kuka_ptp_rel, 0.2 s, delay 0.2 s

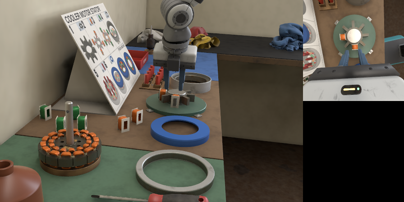R joints 15 34 112 -34 36 111, 526 -204 84, -5 -34 -94, -99 14 0, 29. Torso joints 481. Camera 581 747 382, 1 -94 -34, -100 -2 5

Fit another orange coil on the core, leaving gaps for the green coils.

PTP_REL {A1 -2.56, A2 1.73, A3 -4.05, A4 9.71, A5 0.34, A6 -16.37}
GRIP(36.2)
